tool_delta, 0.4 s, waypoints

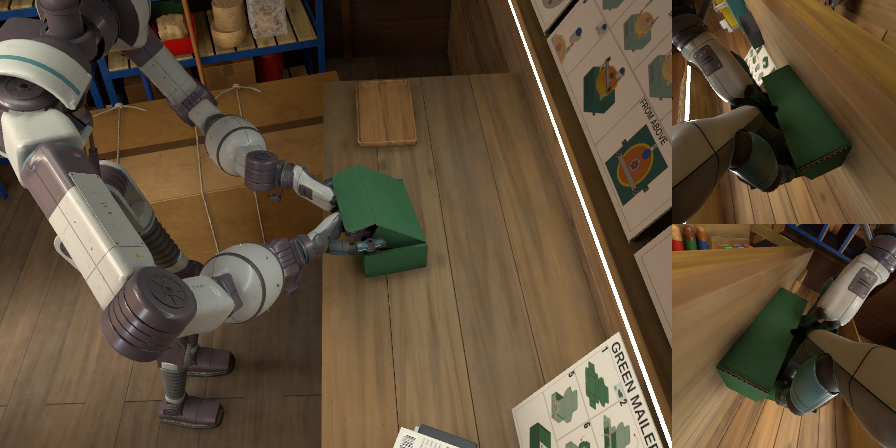R 33 1172 1055, 99 13 -6, 7 0 100, 0, tips 22 45 153, 25 66 155, 9 56 78. L 0 1173 1230, 90 13 40, -41 2 91, 2, tips 22 -43 153, 34 -65 154, 8 -67 151. Base. Camera 1278, -4 73 68, 100 5 0

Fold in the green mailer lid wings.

R502500501500501499500t501499499i500503500m500500500 L501500501500501501504t500501499i500497500m500498500 B500500500
